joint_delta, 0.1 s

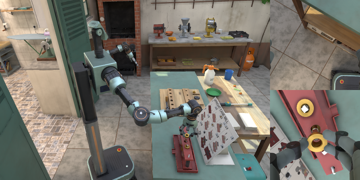R joints 14 65 76 64 -101 -144, 428 -617 184, -4 3 -100, -66 75 5, 21, tips 0 -18 144, 12 19 146, -12 20 146. L joints 14 62 102 -120 83 -79, 543 488 252, 44 0 -90, 0 -100 0, 126, tips 0 75 145, 12 -74 147, -12 -74 147. Torso joints 823. Base. Camera -217 -1284 1100, 33 78 -53, 91 -41 -4

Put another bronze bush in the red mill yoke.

R499500501500500501485t500528486i500472487m500473488 L499502501502499501500 B500500500
